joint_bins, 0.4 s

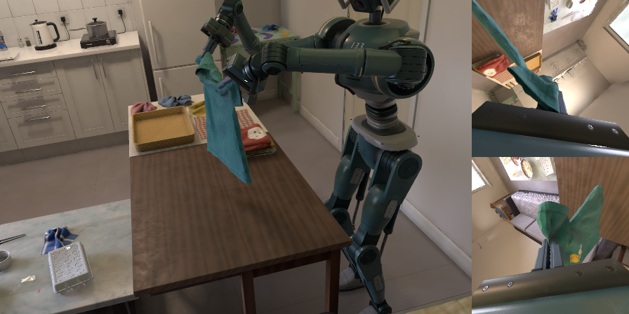R joints 75 27 -32 93 60 -92 -56, 596 -135 1287, 63 43 -65, -71 0 -70, 3. L joints 124 53 -117 80 -28 47 76, 602 211 1286, 47 -74 -48, 70 -1 71, 3. Torso joints 475. Base. Camera 800 1292 1656, -17 -86 -48, -97 24 -9

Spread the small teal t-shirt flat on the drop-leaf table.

128 128 128 128 128 128 128 4 128 128 128 128 128 128 128 4 128 128 128 128
